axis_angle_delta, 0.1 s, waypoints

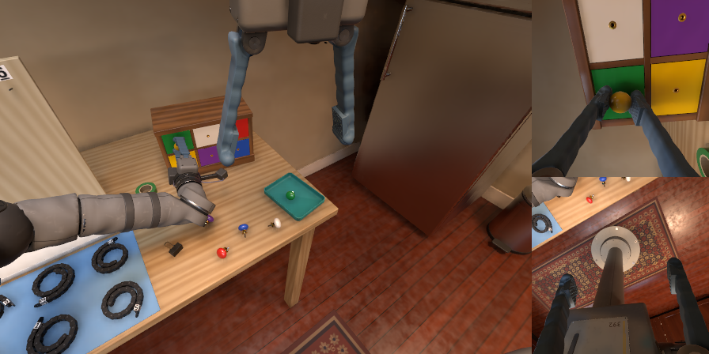R 327 -94 1255, 0 0 -100, 5 -100 0, 124. L 763 98 950, 99 15 0, -4 26 -97, 24. Camera 99 -18 1430, 70 -16 -70, -22 -98 0

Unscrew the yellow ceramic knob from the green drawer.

right position: 0.0 0.0 0.0
left position: 0.1 0.0 0.0; rotation: -0.99 -0.15 0.00 44.8; gripper: 1.9
